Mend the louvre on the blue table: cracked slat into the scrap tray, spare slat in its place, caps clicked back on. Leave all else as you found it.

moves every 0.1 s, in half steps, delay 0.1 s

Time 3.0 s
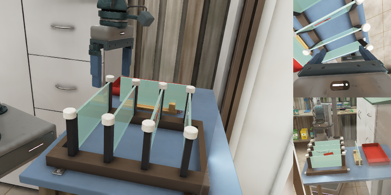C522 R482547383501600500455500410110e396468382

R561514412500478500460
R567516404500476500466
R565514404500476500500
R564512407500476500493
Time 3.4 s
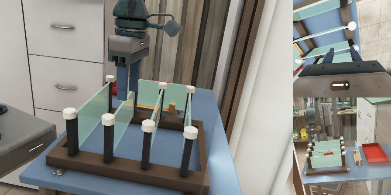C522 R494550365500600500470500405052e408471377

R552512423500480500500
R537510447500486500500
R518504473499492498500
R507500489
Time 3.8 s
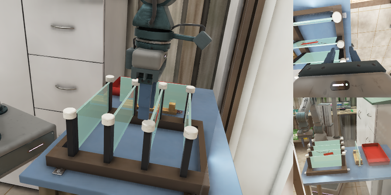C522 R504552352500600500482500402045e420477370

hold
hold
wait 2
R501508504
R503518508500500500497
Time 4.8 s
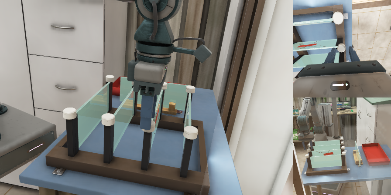C522 R505559353500600500484500401042e422478370

R500512500
R500504500500500500497
hold
R500500500500500500461
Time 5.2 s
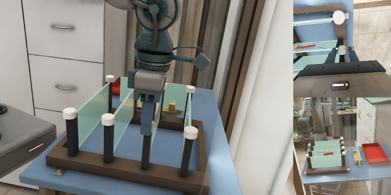C522 R505562353500600500484500401039e423478370

hold
hold
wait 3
R500484500
R500468500
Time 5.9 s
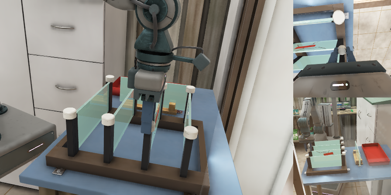C522 R505562353500600500484500401027e423478370

R499446504
R495438516
R486448545
R472458575
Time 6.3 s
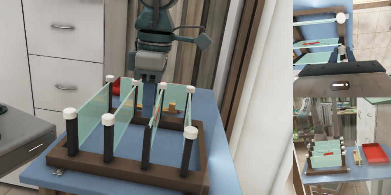C522 R505552355501600500484500401027e420477371

R463470597
R461480604
R460488606501500502500
R461490608
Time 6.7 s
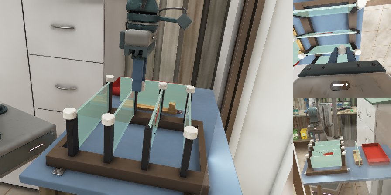C522 R497546375501600500484500401027e412473377

R459494609
R461496608
R461496608
R461498608
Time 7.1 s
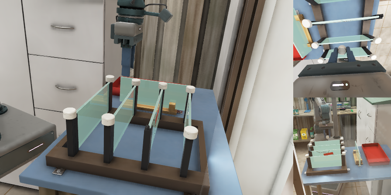C522 R489545397500600500484500401027e405470383

R461500608
R460502606
R460508606
R460514606
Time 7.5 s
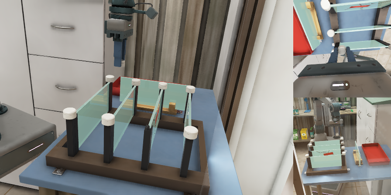C522 R481545419500600500484500401027e401469387

R462520606
R463528603
R462538601
R463548597500500500500
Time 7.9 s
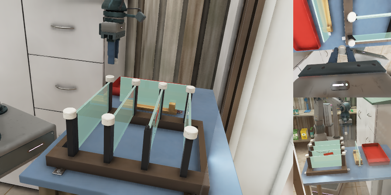C522 R472550440500600500484500401027e403470391

R467562589
R470574580
R474586568
R477594556
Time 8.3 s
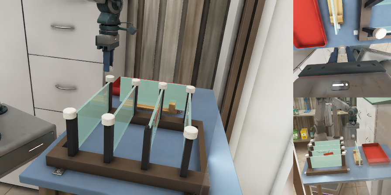C522 R466563458500600499484499401027e410473397

R482604542
R488606527
R494596515
R496578508
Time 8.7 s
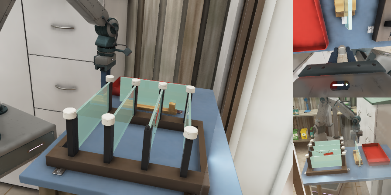C522 R463584466500600500484500401027e419478405

R498556501
R500534500500500500519
R500516500
R500504500
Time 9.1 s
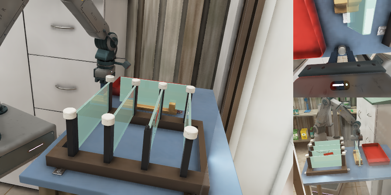C522 R462595467500600500484500401041e425482409

hold
hold
hold
R500486500
R500468500
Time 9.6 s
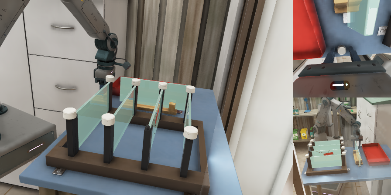C522 R462595467500600500484500401046e425482409

R501436497
R506412494
R518398485
R530398475
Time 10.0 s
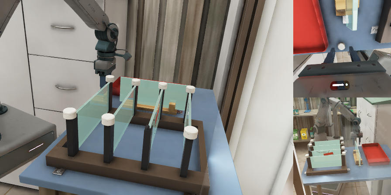C522 R463584466500600500484500401046e420479406

R543404464
R554414454
R566428444
R574442437
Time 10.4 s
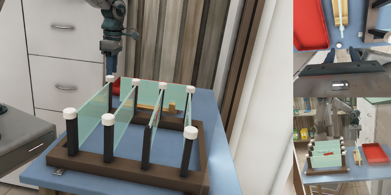C522 R471564460500600500484500401046e415475399

R580456431
R584466429
R585474427
R585478427
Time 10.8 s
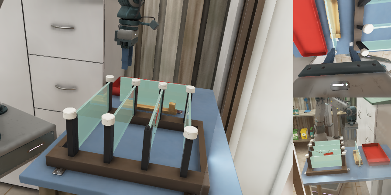C522 R487554446500600500484500401046e419476395

R585482427
R585484427
R583490428
R575496435
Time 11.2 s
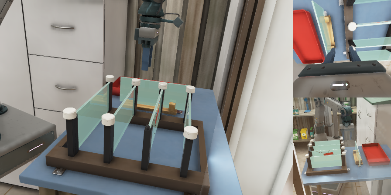C522 R504550431499600500484500401046e427480392

R554506454
R531514473
R511510490
R503504497
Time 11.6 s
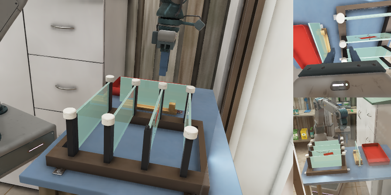C522 R516550421499600500484500401046e435485389

hold
hold
R498508501
R498520501502500499497
R498538501
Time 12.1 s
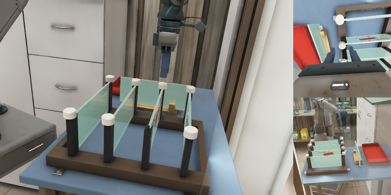C522 R516551421500600500484500401046e435485389

R499548498500500500497
R499542498
R500528500
R498514501
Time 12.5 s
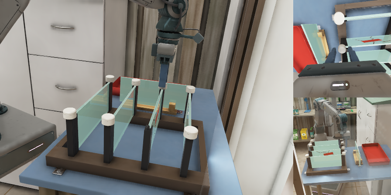C522 R516560421500600500484500401040e436486389

hold
hold
R500498500500500500460
hold
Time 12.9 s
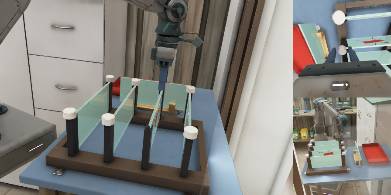C522 R516562421500600500484500401040e437486389

hold
R500500500
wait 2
R500484500
R500468500
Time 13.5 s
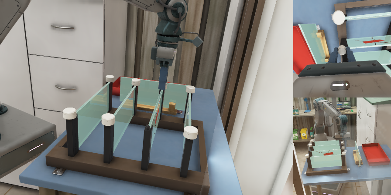C522 R516561421500600500484500401027e437486389

R495446504
R482436510
R454462526
R424482543500500500500
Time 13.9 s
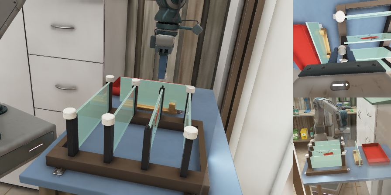C522 R514552422500600500484500401027e434484389

R402494554
R397502558
R395508559
R393508559
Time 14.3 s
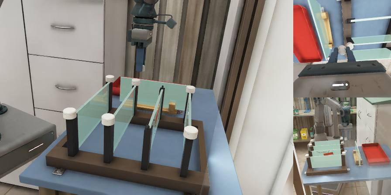C522 R495552433500600500484500401027e421477391

R393510559
R395514559
R401528557
R408548552
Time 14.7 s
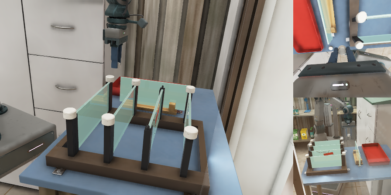C522 R473554445500600500484500401027e408472393

R429576541
R450598527
R473614513
R489616504
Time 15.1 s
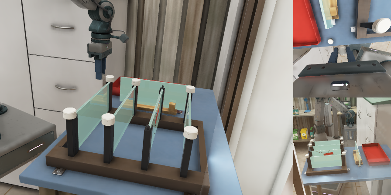C522 R460571453500600500484500401027e406471395

R498606501
R500588500
R499562498
R499538498500500500519
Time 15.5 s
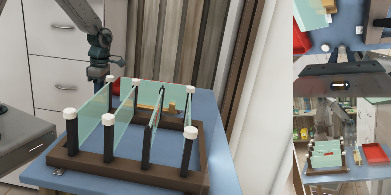C522 R459592453500600500484500401027e416476400

R499518498
hold
hold
R500498500
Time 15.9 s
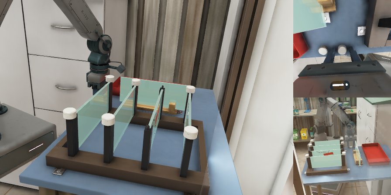C522 R459595453500600500484500401046e419477402

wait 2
R500486500
R500468500
R502438499
R503414497500502500500
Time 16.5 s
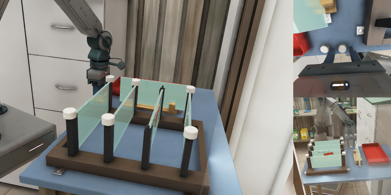C522 R459591453500600500484500401046e417476401

R508396493500506500500
R514392485500512500500
R522394478500518500500
R530400469500526500500
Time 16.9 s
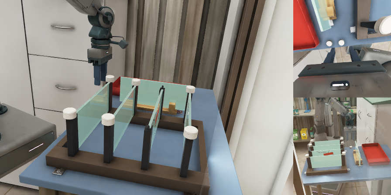C522 R461570451500600500478500402046e407472396

R539412459500532500500
R545428453500536500500
R547446452500538500500
R547460452500540500500
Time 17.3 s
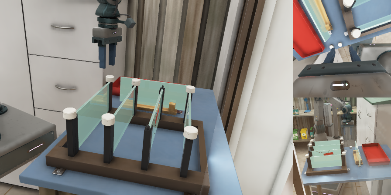C522 R469553443500600500456501410046e402470392

R547472450498540501500
R545480451498538501500
R545488451500538500500
R545492453500540500500
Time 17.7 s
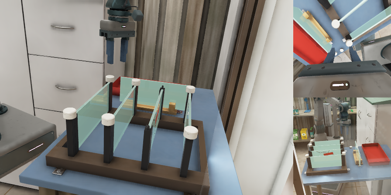C522 R478547433500600500433500425046e404470391

R547498450500540500500
R547500452500538500500
R545504453500538500500
R547506452497540499500
